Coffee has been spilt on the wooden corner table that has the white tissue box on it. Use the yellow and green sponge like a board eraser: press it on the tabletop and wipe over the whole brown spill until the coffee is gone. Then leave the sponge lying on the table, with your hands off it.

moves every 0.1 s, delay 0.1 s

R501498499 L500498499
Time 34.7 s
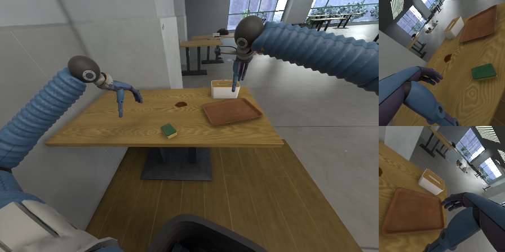C542 R553566399500600500540500592116t515473639i523611642m506611642r489611637e636538297 L421582384500600500460500408116t515527639i523389642m506389642r489388637e326588298

L500502497500501500500t500497501i500504500m500504500r500504500
L500508494500502500500t500494502i500507500m500507500r500507500
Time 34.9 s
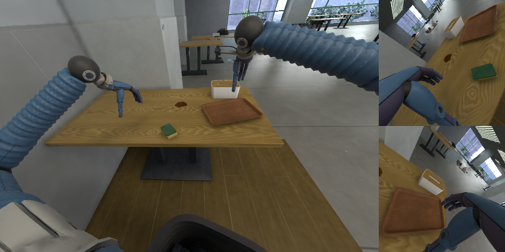C542 R553566399500600500540500592116t515473639i523611642m506611642r489611637e636538297 L421583384500600500460500408116t515527639i523389642m506389642r489389637e326588298

R500499498 L500519490500505500500t500491502i500510500m500510500r500510500
L501529486500508500500t500492501i500510500m500510500r500510500
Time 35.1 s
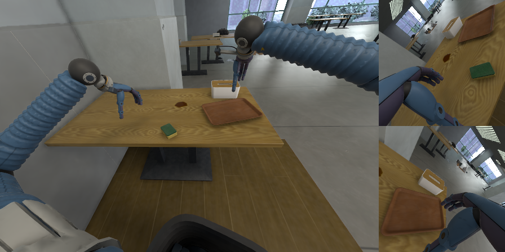C542 R553566399500600500540500592116t515473639i523611642m506611642r489611637e636538297 L421585383500600500458500409112t515522640i523395642m506395642r489394637e326590297

L506536485500511500500t500494500i500505500m500505500r500505500
L513538486500512500500t500497500i500501500m500501500r500504500
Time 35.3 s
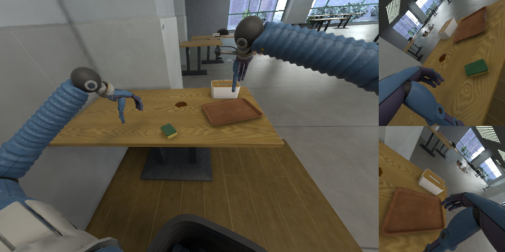C542 R553566399500600500540500592116t515473639i523611642m506611642r489611637e636538297 L422592380500600500452500412099t515516641i523402642m506401642r490401637e327598294

L522533492500513500500t500493501i500504500m500502500
L532525497500514500500t500498500i500502500
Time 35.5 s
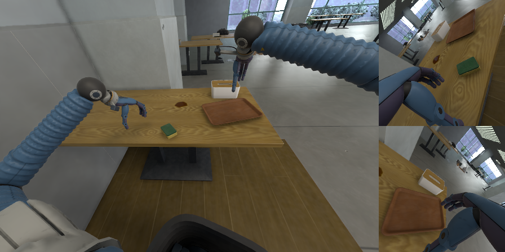C542 R553566399500600500540500592116t515473639i523611642m506611642r489611637e637538297 L425601378500600500445500417097t515514641i523402642m506402642r490403637e328604290

L540516504501514500500t500497500i500502500m500501500
L544509508501513500500t500502500m500501500
